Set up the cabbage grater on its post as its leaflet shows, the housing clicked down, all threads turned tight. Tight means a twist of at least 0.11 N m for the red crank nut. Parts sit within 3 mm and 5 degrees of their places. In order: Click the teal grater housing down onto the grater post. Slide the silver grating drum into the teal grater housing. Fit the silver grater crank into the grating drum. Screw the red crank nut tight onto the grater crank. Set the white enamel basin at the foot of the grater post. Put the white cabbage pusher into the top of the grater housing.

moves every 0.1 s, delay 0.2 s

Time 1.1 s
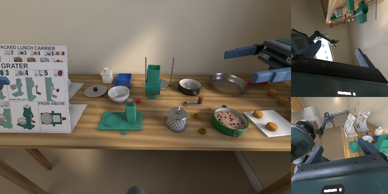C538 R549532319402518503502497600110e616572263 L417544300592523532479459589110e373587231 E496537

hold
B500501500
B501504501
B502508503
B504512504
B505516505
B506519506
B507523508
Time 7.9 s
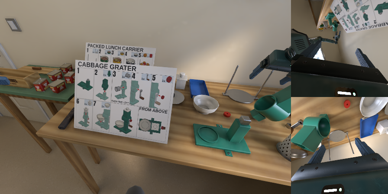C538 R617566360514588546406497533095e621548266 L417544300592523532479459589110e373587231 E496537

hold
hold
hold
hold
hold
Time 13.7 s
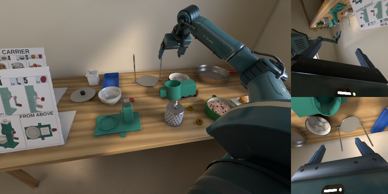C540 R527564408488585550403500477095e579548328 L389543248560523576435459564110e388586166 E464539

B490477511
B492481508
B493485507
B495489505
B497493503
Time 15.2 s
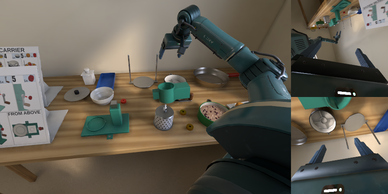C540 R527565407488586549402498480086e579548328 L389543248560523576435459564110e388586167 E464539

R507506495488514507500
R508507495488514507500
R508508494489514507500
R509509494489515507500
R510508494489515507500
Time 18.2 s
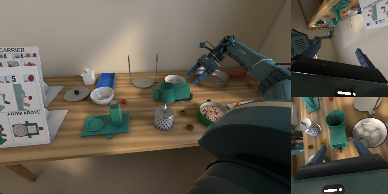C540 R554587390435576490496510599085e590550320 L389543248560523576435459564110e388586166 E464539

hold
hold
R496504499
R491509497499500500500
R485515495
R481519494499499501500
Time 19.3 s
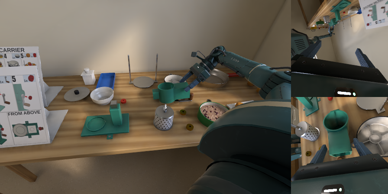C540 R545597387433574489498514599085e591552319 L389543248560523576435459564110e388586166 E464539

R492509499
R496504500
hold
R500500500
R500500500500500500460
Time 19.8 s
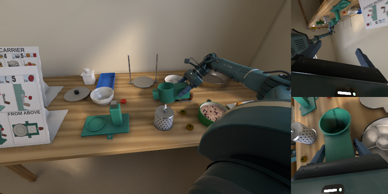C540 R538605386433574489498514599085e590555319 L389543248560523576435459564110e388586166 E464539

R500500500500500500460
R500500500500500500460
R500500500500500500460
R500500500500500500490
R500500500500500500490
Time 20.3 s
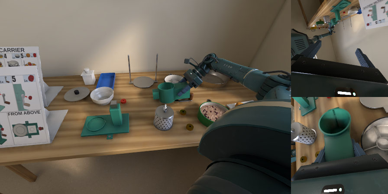C540 R538605386433574489498514599066e590555319 L389543248560523576435459564110e388586166 E464539

R500500500500500500490
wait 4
R499495499
R497489499
R493475498
R490462497
R489452496
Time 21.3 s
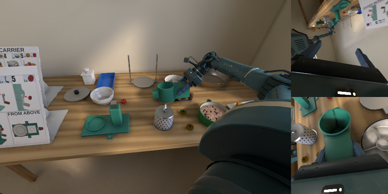C540 R537603386434574489499514599066e590554319 L389543248560523576435459564110e388586166 E464539

R486451496
R476458497501499500500
R468467497502497498500
R473480499506493495500
R484491500509490492500
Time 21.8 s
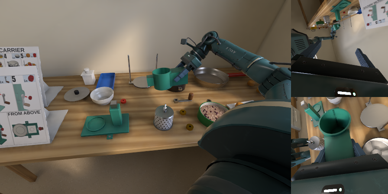C540 R530582384434575489498513599066e590550320 L389543248560523576435459564110e388586166 E464539

R491497500511489491500
R492498500511488491500
R492498500510488491500
R492498500510489490500
R492498501511489490500
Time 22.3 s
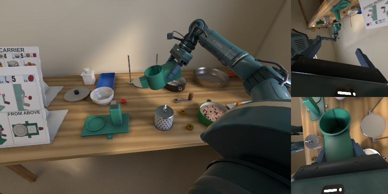C540 R520576384449585491482499598066e583552325 L389543248560523576435459564110e388586166 E464539

R492498500511488491500
R492498501510488491500
R492499501510489490500
R492499501510489490500
R492499501510488490500
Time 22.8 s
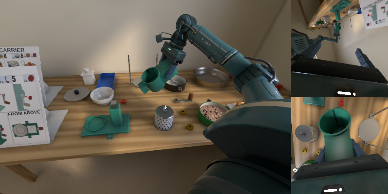C540 R516576385468595499460487591066e577552329 L389543248560523576435459564110e388586166 E464539

R492499501511488490500
R492500501511488490500
R492500501510489490500
R492500502510489490500
R492500502511488490500
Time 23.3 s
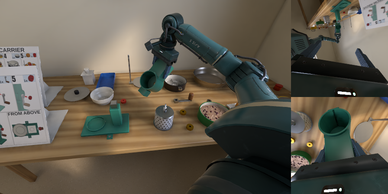C540 R512576385486598514438481576066e572552332 L389543248560523576435459564110e388586166 E464539

R493500501511488490500
R493500501510488490500
R493500502510489490500
R493501502510489490500
R494502502511488490500
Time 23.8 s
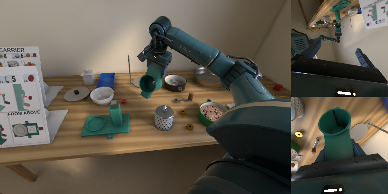C540 R508577387502595533418483555066e568552334 L389543248560523576435459564110e388586166 E464539

R494502502511488489500
R495502502510489489500
R494502502510489490500
R495503501510489490500
R497502501508490492500
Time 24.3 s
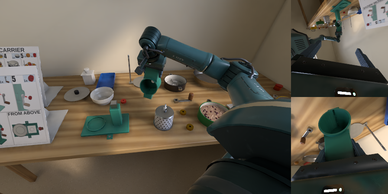C540 R504578388512585552406492534066e566552334 L389543248560523576435459564110e388586166 E464539

R498501501506493494500
R499500500504497497500
hold
R500499500500500500500
R500499500
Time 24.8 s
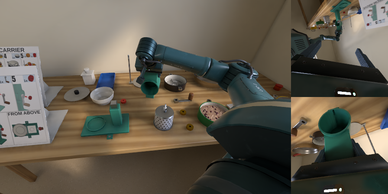C540 R503579389513577563402500521066e567553334 L389543248560523576435459564110e388586166 E464539

hold
R499502499501500499500
R499505499
R499510499
R499511500
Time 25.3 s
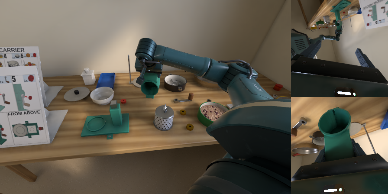C540 R503580389514577563402501521066e567553334 L389543248560523576435459564110e388586166 E464539

R500510500500500499500
R500506499
R500504499
R500502499
R500502500
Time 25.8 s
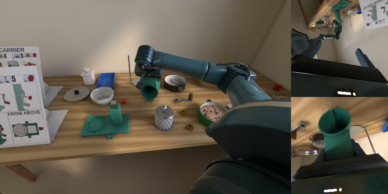C540 R503585389515576563402502521066e566555334 L389543248560523576435459564110e388586166 E464539

hold
hold
R500500500
R500500500500500500529
R500499500
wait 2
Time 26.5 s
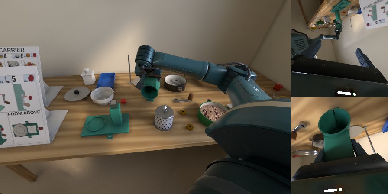C540 R503585389515576563402501521075e567555334 L389543248560523576435459564110e388586166 E464539

hold
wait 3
R499495496
R498489490
R496478482
R496471476
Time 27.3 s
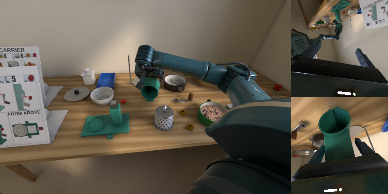C540 R502584388515576563402502521095e567554334 L389543248560523576435459564110e388586166 E464539

R499468471498504502500e499486503
R504470470496508506500e502477502
R510477475494511509500e511475498
R515486481492513510500e515480495
R516491486491514511500e515488494
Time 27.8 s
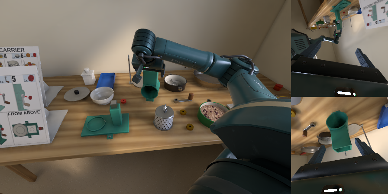C540 R501569375514578560403498526095e566547335 L389543248560523576435459564110e388586166 E464539

R515493489492514512500e515493494
R513492491492515512500e515491492 Le500500500
R512493492492514512500
R511494495492514511500
R510494497492514511500
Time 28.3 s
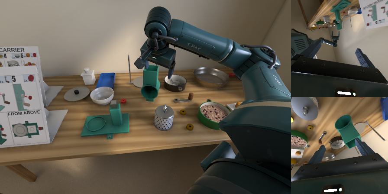C540 R509564368510588546415484550095e574541332 L389543248560523576435459564110e388586166 E464539

R509495498492514511500
R509496499492514512500
R507496502493514512500
R506496504493514511500
R505497505492514511500
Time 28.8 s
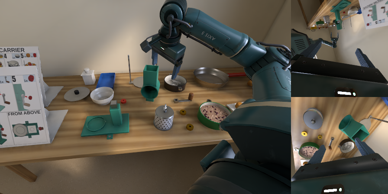C540 R514561366500595531436476573095e580540328 L389543248560523576435459564110e388586167 E464539

R503498506492513512500
R502499508492513512500
R501499510493514512500
R499500511493514511500
R498501512493514511500
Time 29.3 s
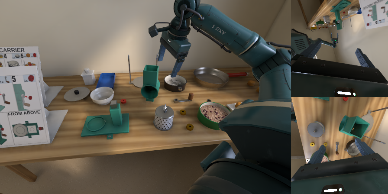C540 R517560369485597520462476589095e584540325 L389543248560523576435459564110e388586167 E464539

R497502514492514512500
R496502516492514512500
R494503517493514511500
R492504518493513511500
R491505519493513512500
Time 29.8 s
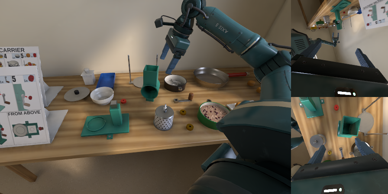C540 R516561376469594512491484598095e585541325 L389543248560523576435459564110e388586167 E464539

R490506520493513512500
R491505517494511509500
R493504512496508506500
R496502506498505504500
hold
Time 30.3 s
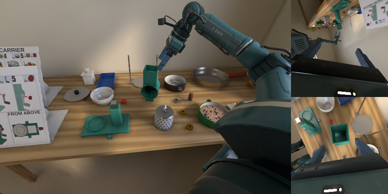C540 R511563386453588510516498599095e582543327 L389543248560523576435459564110e388586166 E464539

R500500500500500500500
R500500500
hold
R500501500
R498505500
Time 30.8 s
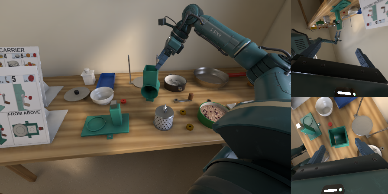C540 R510564387450586510520500598095e582543327 L389543248560523576435459564110e388586167 E464539

R494511500
R490518500501500500500
R487523500
R485526501
R484526503
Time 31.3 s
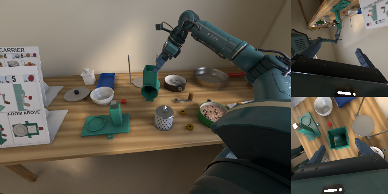C540 R507569387451586511520499598095e582544327 L389543248560523576435459564110e388586167 E464539

R486524503
R488521503
R492515502
R495510501
R497505500
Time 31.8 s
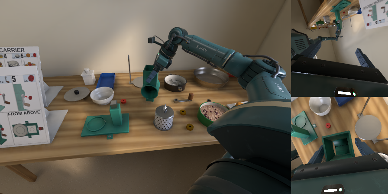C540 R500581388451586511520499598095e579548329 L389543248560523576435459564110e388586166 E464539

hold
hold
R500499500500500500460
R500499500500500500460
R500500500500500500460
R500500500500500500460
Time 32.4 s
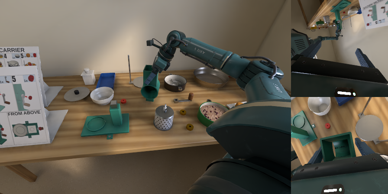C540 R499584389451586511520499598095e578549329 L389543248560523576435459564110e388586167 E464539

R500500500500500500460
R500500500500500500460
R500500500500500500490
R500500500500500500490
R500500500500500500490
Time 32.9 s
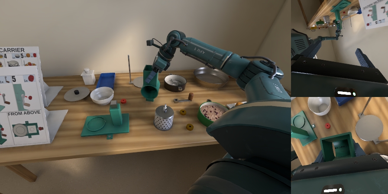C540 R499584389451586511520499598066e578549329 L389543248560523576435459564110e388586167 E464539

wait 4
R500494500
R500486500500501500500
R498469499500502501500
R496455496500505501500
R492449491501510500500
R489453487501515500500
R485458483500519500500
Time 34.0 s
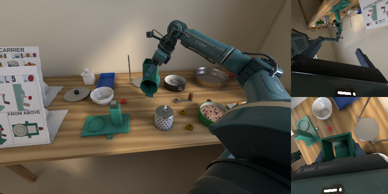C540 R498573388451586512524500597066e577547330 L389543248560523576435459564110e388586166 E464539

R482462479500520500500
R479466476500519500500
R478469475500519501500e482485508
R477474474500520501500
R477477472500520500500
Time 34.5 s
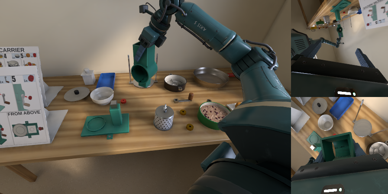C540 R490551379458586528554498584066e571541333 L389543248560523576435459564110e388586166 E464539

R477481471500520500500
R477485472500520500500
R477490472500519500500e468484506
R477494472500519500500e472476502
R479499474500520501500e474473499
